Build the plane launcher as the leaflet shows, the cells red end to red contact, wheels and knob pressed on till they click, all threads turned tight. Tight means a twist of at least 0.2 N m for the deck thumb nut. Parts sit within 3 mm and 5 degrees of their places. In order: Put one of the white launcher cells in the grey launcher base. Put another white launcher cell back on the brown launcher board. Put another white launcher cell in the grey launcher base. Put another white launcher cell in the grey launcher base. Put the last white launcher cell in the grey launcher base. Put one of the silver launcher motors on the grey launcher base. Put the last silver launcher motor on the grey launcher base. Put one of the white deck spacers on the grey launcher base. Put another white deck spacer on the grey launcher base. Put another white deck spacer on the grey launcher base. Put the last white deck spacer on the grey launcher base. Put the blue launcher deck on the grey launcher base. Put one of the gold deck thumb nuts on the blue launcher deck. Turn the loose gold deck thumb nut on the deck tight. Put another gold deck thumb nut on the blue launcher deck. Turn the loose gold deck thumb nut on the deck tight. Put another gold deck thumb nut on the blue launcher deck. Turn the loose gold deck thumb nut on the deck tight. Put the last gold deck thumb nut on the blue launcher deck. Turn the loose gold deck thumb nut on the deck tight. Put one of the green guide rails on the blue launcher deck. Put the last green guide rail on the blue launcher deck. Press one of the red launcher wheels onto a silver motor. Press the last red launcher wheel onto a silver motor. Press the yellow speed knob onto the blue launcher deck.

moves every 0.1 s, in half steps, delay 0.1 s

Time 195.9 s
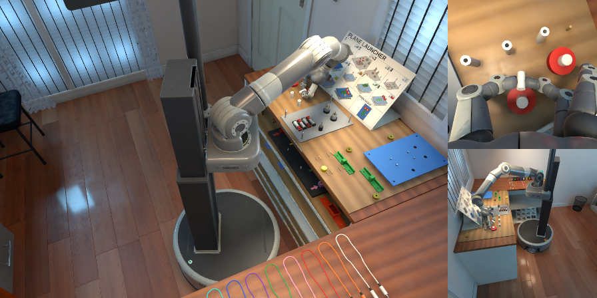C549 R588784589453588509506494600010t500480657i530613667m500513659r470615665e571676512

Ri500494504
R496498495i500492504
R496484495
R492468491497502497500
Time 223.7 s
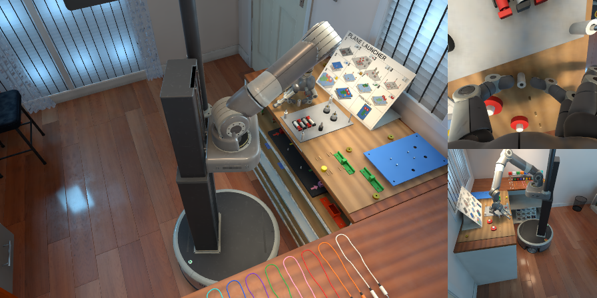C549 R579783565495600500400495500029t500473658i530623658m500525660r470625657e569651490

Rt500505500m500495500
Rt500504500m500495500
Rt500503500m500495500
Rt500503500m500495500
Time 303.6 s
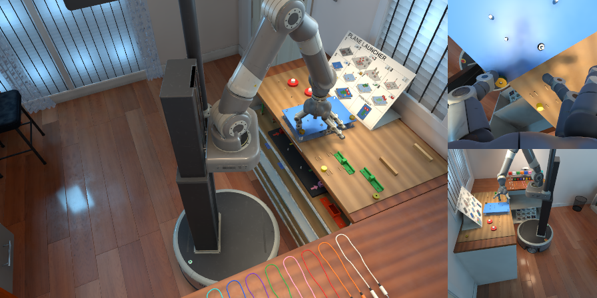C549 R585770506502600499595497468091t500438676i530625657m500553678r470625657e535619481

R519500479t500510500
R502500472t500508500
R488500468
R474500467t500501500
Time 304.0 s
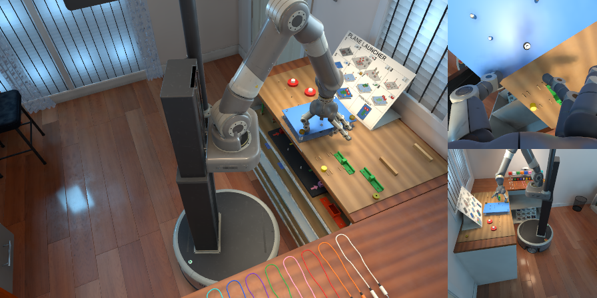C549 R590770503502600499594497467080t500449676i530625657m500553678r470625657e537619480

R463502472t500497501
R457502484t500493501
R458502497t500489501
R464502510t500485501
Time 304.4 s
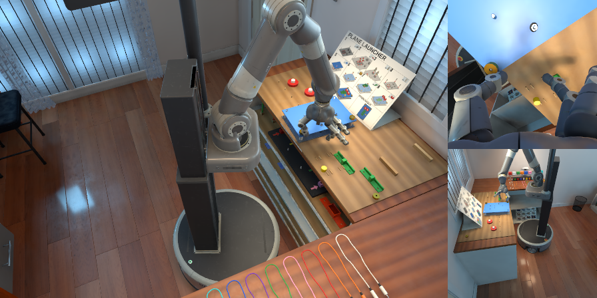C549 R584769497503600499594497467071t500458675i530625657m500553678r470625657e533617477

R475502524t500483501
R495500531t500485500
R510500533t500490500
R523500530
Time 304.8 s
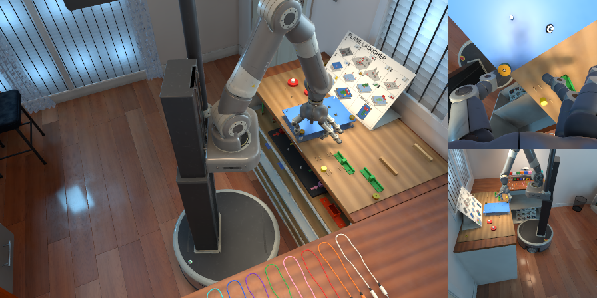C549 R579770500503600499595497468087t500443676i530625657m500553678r470625657e531616479

R531500524t500499500
R537500516t500503500
R536500506t500506500
R529500491t500509500
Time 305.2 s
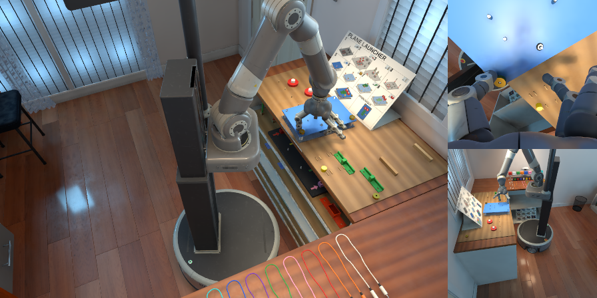C549 R585770506502600498595497468094t500435676i530625657m500553678r470625657e535619481

R519500479t500510500
R505500469t500511500
R487500464t500508500
R468502459t500505500
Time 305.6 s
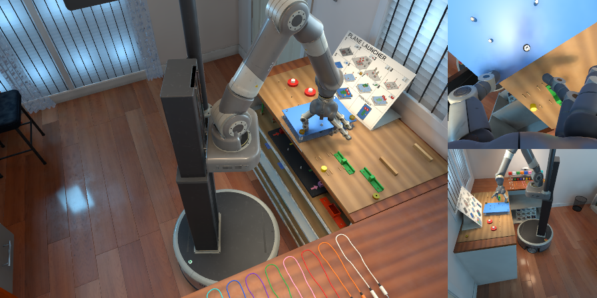C549 R590770504503600499594497466085t500444676i530625657m500553678r470625657e537619480

R456502464t500499500
R452502478t500494500
R454502492t500489500
R465502509t500487500
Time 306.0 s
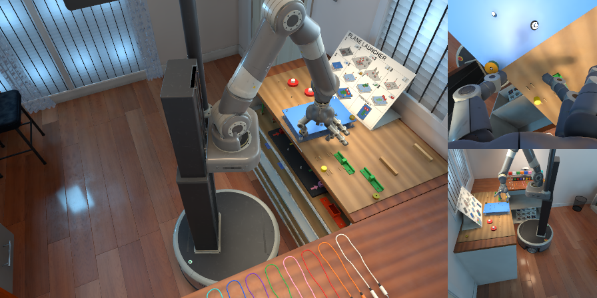C549 R583770496503600499594497467073t500456675i530625657m500553678r470625657e533617477

R479500521t500488500
R489500533t500496501
R493500538t500500501
R495500525
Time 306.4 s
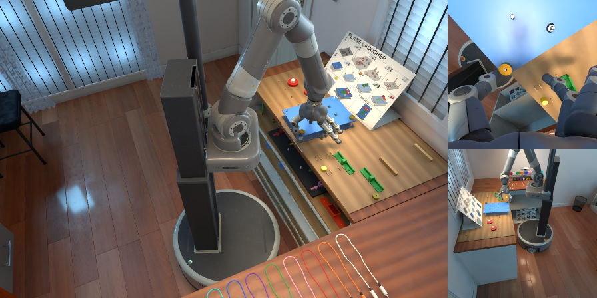C549 R578770501503600499595497468086t500444675i530625657m500553678r470625657e530616479

hold
hold
hold
hold
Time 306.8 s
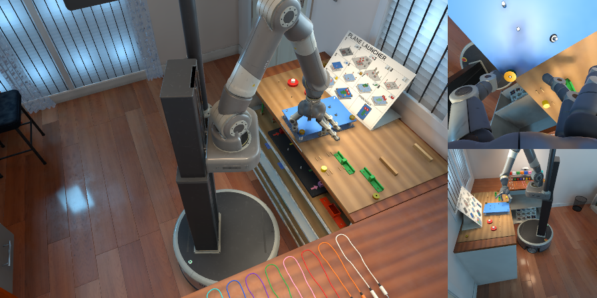C549 R578770504503600498595497468084t500445676i530625657m500553678r470625657e530616480

R496500501t500505500m500495500
R490500503
R490500503m500495500
R494500502t500505498m500495497
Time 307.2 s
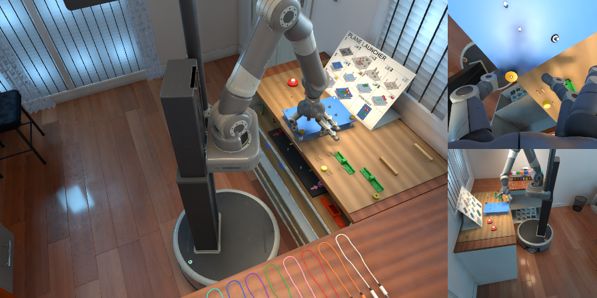C549 R577770504503600499595497468079t500448676i530625657m500550678r470625657e530616480

R496500501501500502500t500505496m500495495
R494500502t500505495m500494492
R493500501t500505493m500495493
R493500501t500505493m500495493
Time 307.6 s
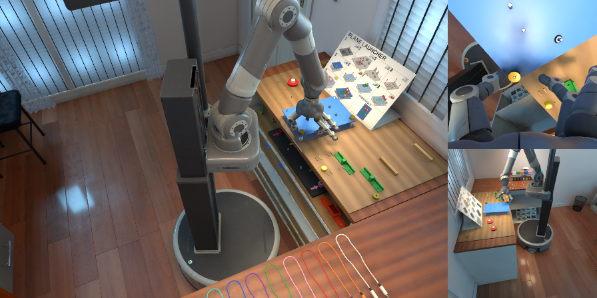C549 R575770505502600499595498468066t500453673i530625657m500543673r470625657e530616480

R496504501500500503500t500505492m500496492
R496508501t500504493m500496492
R496510501m500496494
R494508502t500501496m500495496
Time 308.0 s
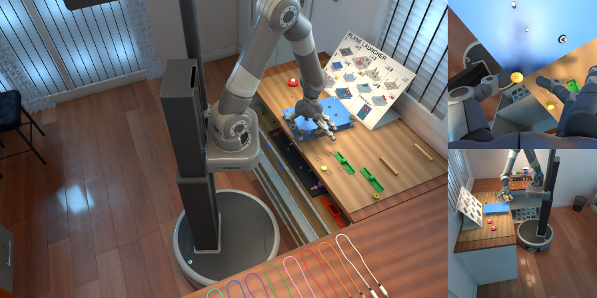C549 R574771505501600499595499468053t500460665i530625657m500536664r470625657e530616481

R494508502t500501497m500495499
R496510501501500502500t500502496
R496510501t500503498m500495500
R496508501t500504499m500495500
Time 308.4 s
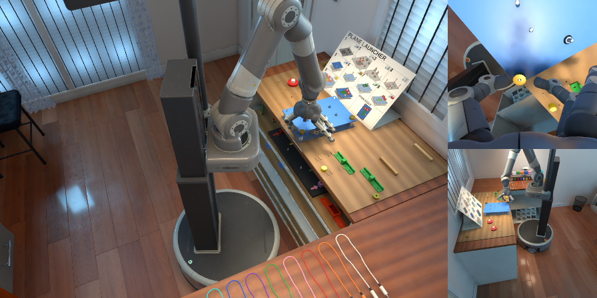C549 R573773506500600499595499468045t500462659i530625657m500531660r470625657e532617481

R496508501t500504500m500495499
R498508501m500495500
Rt500505500m500495500
Rt500506500m500495500
